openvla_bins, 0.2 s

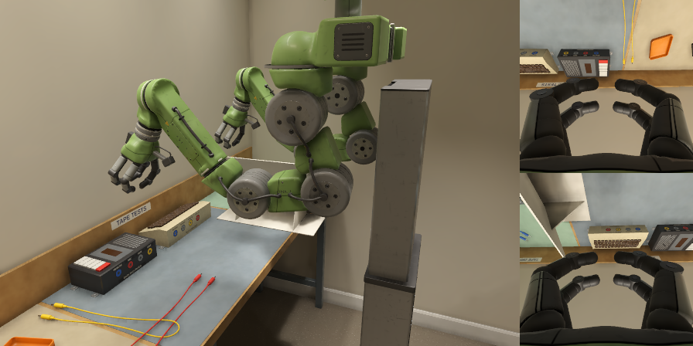R -121 -101 1338, -35 81 46, -42 30 -85, 20, tips 18 -18 131, 18 18 130, -18 17 130, -18 -18 130. L -329 35 951, -39 83 40, -41 23 -88, 20, tips 18 18 131, 18 -18 131, -18 -18 131, -18 18 130. Base. Camera 660, -2 -95 -31

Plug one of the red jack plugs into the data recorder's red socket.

127 128 128 128 128 128 41 128 128 128 128 128 128 128 128 128 128 128 128 127 128 128 128 128 128 40 128 128 128 128 128 128 128 128 128 128 128 128 137 138 128
